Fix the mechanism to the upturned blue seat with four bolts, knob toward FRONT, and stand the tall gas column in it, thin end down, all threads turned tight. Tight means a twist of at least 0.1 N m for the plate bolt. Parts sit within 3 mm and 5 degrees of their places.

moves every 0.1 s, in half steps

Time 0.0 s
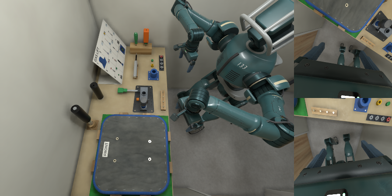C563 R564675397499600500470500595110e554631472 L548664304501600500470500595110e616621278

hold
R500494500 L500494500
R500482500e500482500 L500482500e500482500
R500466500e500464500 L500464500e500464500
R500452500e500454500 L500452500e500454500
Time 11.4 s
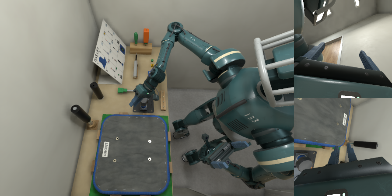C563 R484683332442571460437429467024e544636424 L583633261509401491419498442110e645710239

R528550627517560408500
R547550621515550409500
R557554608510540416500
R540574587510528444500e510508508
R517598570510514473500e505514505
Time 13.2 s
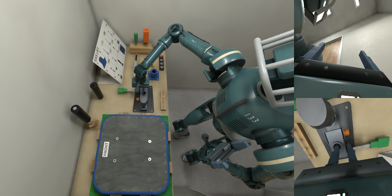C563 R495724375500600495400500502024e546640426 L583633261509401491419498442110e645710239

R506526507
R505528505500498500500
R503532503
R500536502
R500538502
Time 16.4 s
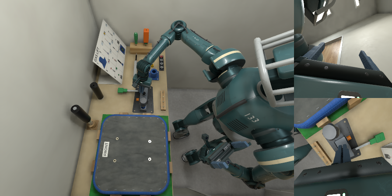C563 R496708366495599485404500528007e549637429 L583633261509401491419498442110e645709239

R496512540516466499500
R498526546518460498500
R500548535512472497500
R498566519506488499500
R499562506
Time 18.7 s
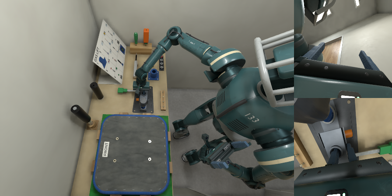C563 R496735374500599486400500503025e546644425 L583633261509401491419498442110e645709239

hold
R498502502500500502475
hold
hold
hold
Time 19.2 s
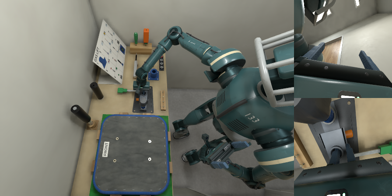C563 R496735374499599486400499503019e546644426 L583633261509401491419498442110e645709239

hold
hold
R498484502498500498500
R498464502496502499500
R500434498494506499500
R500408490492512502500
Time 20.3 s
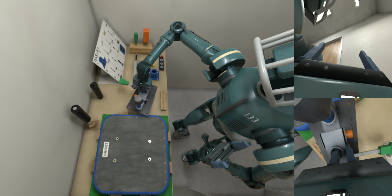C563 R496708361494599486408499539019e548638428 L583633261509401491419498442110e645709239

R490480379494550499500
R492490379496548501500
R490492381496548501500
R490490381496548501500
R488488382494548501500e442500402
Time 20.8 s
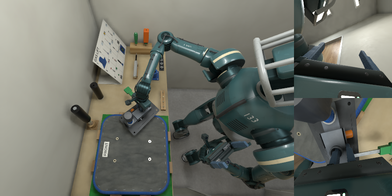C563 R493708330488599491435499576019e530638407 L583633261509401491419498442110e645710239

R488488380495548503500e449502397 Le500500500
R488490382497548503500e458506393
R490488381497548503500e467508388
R491490383497548503500e474504383
R489490384497548503500e486502380 Le500504500
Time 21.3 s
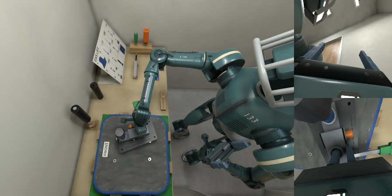C563 R491708300485599497475499597019e519640377 L583633261509401491419498442110e645710239

R490492390497546505500e495504382
R490494408497540505500e504508399
R494508434499530504500e509512422 Le502498498
R494516462499516504500e506510454
R496520482e504512479
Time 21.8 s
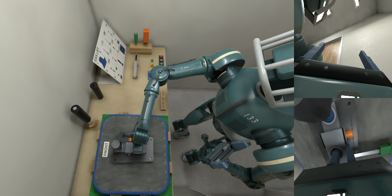C563 R489712281485599501502499600019e520644353 L583633261509401491419498442110e645710239

R497506497e501508496
R498494500499500504500e500500500
Re498496502
hold
R500490500499500506500
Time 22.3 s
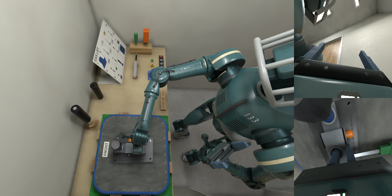C563 R489714281484599501502499600019e520645352 L583633261509401491419498442110e645709239

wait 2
R500488500499500504500
hold
R500490500499500506500e498494498
R500496498502500508500e498492492
R499500496502498508500e500500490
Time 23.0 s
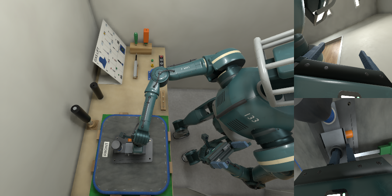C563 R489714281482598501502499600019e520645352 L583633261509401491419498442110e645709239

R500502498e500504492
R500498500499500504500e501498496 Le500500500
Re498498498
hold
hold
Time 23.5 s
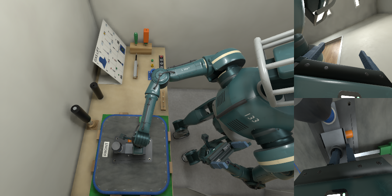C563 R489716281481598503501498600019e521646350 L583633261509401491419498442110e645709239

hold
hold
R500492500
R500500500498500500510
hold
R500498500498500502500
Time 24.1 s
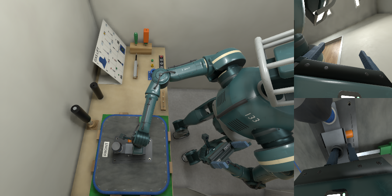C563 R489715280481598502501498600029e521646350 L583633261509401491419498442110e645709239

hold
hold
R500502502500500500491
hold
hold
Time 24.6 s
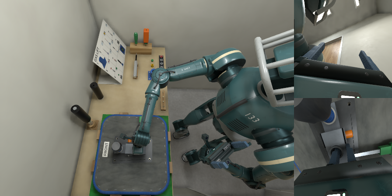C563 R489715280481598502501498600021e521646351 L583633261509401491419498442110e645709239

hold
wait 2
R500500500499500488500
R502498502499500476500
R502480500500500480500e500492490
R500460500500500492503e498476498
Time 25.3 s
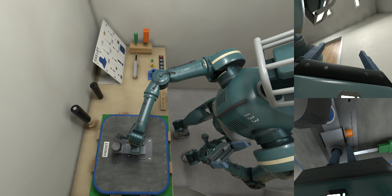C563 R489713280493600502501498600020e521646349 L583633261509401491419498442110e645709239

R500440502e493464508
R505438511498496502500
R525460538497472505500
R545482564493446508500
R563500591490428510500
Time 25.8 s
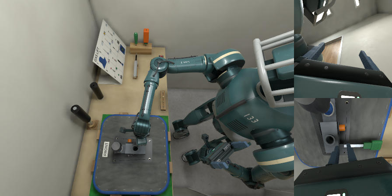C563 R495703290489599496476501597024e518640362 L583633261509401491419498442110e645710239

R574504602488418513500
R579506609488412513500e527494660
R582508611488410513500e544494654 Le502494500
R584510611488408513500e562498650
R584514611488406513500
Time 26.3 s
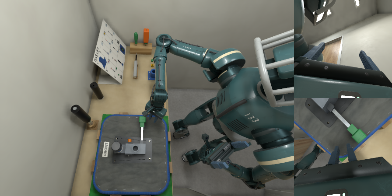C563 R516705318489597476413503550024e527639402 L583633261509401491419498442110e645709239

R577526608490414510500
R569538601492424508500
R564554596493434506500
R557566592495442503500
R545570576496452501500
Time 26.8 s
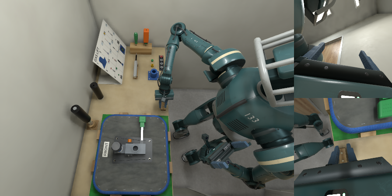C563 R533718344503594467401500490024e551641430 L583633261509401491419498442110e645709239

R533568556498462500500
R520560535500476500500
R508550519500490500500
R501532506
hold
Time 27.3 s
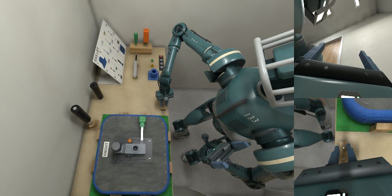C563 R537730350509594466403500475024e555643432 L583633261509401491419498442110e645709239

hold
R500500500
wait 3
R500510500
R500522500
R500528500
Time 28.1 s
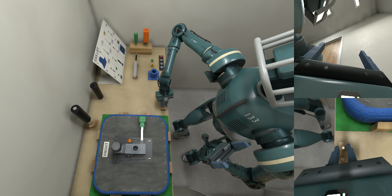C563 R537733350509594467403500475024e554644431 L583633261509401491419498442110e645709239

R500524498
R500514500
hold
hold
R500500500500500500476
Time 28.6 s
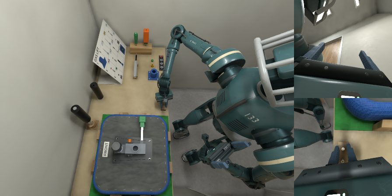C563 R537736350509594467403500475023e553645430 L583633261509401491419498442110e645709239

hold
hold
hold
hold
hold
R500482498
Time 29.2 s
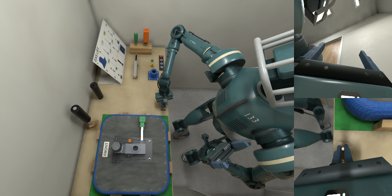C563 R537736350509594467403500475009e553645430 L583633261509401491419498442110e645709239

R499460496
R493442485500502500500
R485430470500504500500e491480498
R477418450500508500500e472480484
R471414433500508498500
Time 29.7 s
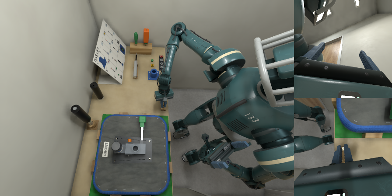C563 R533718343507594466402500479009e552641430 L583633261509401491419498442110e645709239

R465430414500510498500
R459452398500512500500
R459476388500514500500
R458490384500514500500
R458498382500514500500e429506393
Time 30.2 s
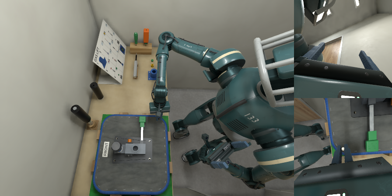C563 R522709315503594467400500491009e532641410 L583633261509401491419498442110e645710239

R458500382498512500500e441502390
R459500386498512500500
R461502396498512500500
R464512422500510500500
R471522451500506500500
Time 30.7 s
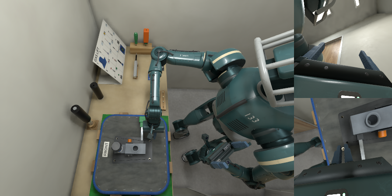C563 R513710289500594466400501500009e520643383 L583633261509401491419498442110e645709239

R477530478
R482530492
R489520498
hold
hold
R500500502
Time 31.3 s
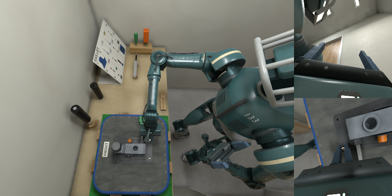C563 R510715287500594466400500501009e520646379 L583633261509401491419498442110e645709239

hold
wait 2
R500510500
R500518498
R502522498
R500520498
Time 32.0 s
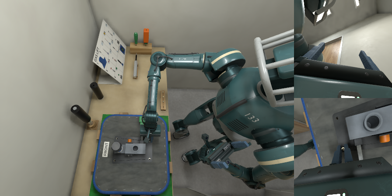C563 R510718287500594466400500501009e520648379 L583633261509401491419498442110e645709239

R500518500
R500516500
R500510500
hold
hold
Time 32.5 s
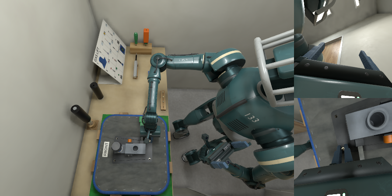C563 R510721287500594466400500501009e520649378 L583633261509401491419498442110e645709239

R500500500500502500510
hold
hold
hold
R500498502
R500482502
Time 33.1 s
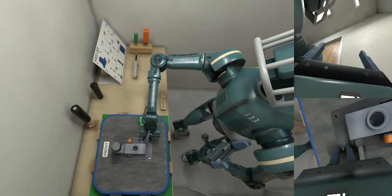C563 R510721287500594466400500501019e520649379 L583633261509401491419498442110e645709239

R505462503e497476507
R518446518500496500500e499466525
R532442544500494500500e506462554
R542460579500492500500
R544484605500488500500
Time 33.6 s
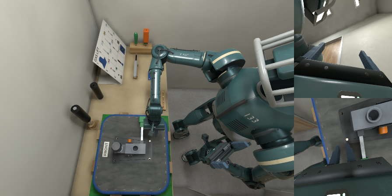C563 R515709296501594466400500498019e522642389 L583633261509401491419498442110e645710239

R545498619500486500500
R543502622500486500500
R543504622500486500500
R543506622500486500504e583488605
R543514620500486500500
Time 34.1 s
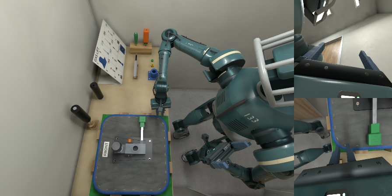C563 R527710328505594466401500486023e539640419 L583633261509401491419498442110e645710239

R540526616500488500500
R536544615502490500500
R530556606502490500500
R523562585502492500500
R518562562500494500500
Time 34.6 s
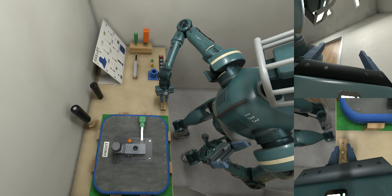C563 R536721355508594466403500477023e562639436 L583633261509401491419498442110e645709239

R508556535
R504546518
R501526504
hold
hold
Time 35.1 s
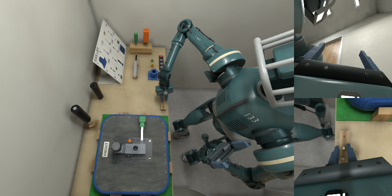C563 R537730360509594466403500475023e563640437 L583633261509401491419498442110e645709239

hold
hold
R500500500
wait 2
R500512500
R500522500
R500526500
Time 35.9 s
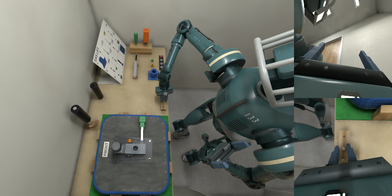C563 R537733360509594466403500475023e562641436 L583633261509401491419498442110e645709239

R500524502
R500516502
hold
hold
R500500500502500502476
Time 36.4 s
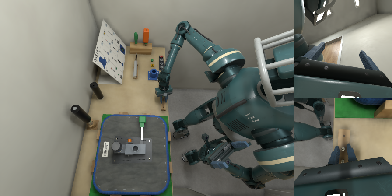C563 R537736360509594466403500475023e560642435 L583633261509401491419498442110e645709239

hold
R500498498500500500500
hold
hold
hold
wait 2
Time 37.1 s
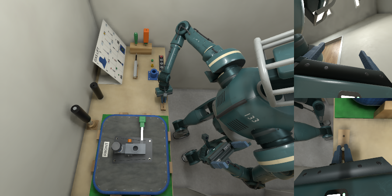C563 R537736360508594467403500475009e560642435 L583633261509401491419498442110e645709239

R500482500
R497462497
R486442485500502500500
R473430471500504500500
R461414455500504498500
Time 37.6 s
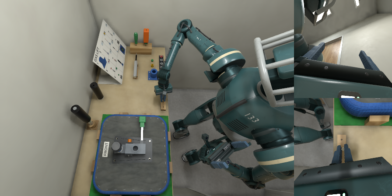C563 R533723356508594467403500477009e562640436 L583633261509401491419498442110e645709239

R451406445500506498500e459488480
R439414436500508500500e442486468
R427428428498508500500e428490452
R417452422498508500500e419492440
R410474417500508500500e414496425
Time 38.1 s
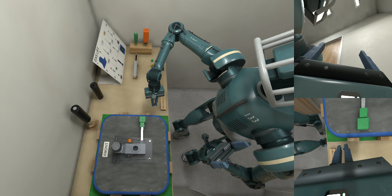C563 R515704338506594466401500484009e546638426 L583633261509401491419498442110e645709239

R406492416500510500500e418498418
R403502415500510500500e425502410
R402506417498510500500e435504408
R402508417498508502500
R400508418498508502500
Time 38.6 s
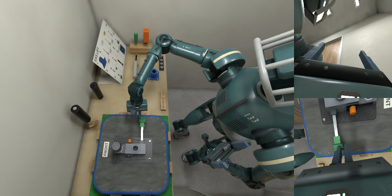C563 R490705316503594466400500491009e527638402 L583633261509401491419498442110e645710239

R400508418500510502500
R400508420500510502500
R403510421500508502500
R413512429500508502500e487514374
R425516439500508502500e497514374
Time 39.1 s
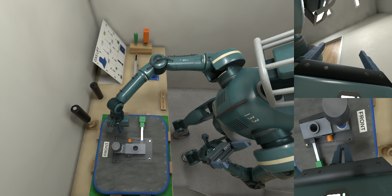C563 R466706295501594466400501499009e519643370 L583633261509401491419498442110e645709239

R446524459
R467534479
R482540494500502502500
R492538500
R498526502
